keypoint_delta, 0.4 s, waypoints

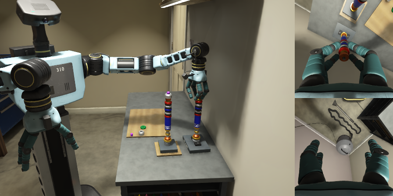R -276 346 494, 0 100 0, 74 0 67, 112, tips 19 -66 131, 19 66 131, -19 66 131, -19 -66 131. L 230 374 970, 0 100 0, -52 0 86, 15, tips 19 16 130, 19 -15 130, -19 -19 131, -19 20 132. Base. Camera 658, -1 36 93, 100 2 0

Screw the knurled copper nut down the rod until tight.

R500500500501500500501500500 L498501512522500500478500500t500500499i500502498m500506497r500493497 B500500500
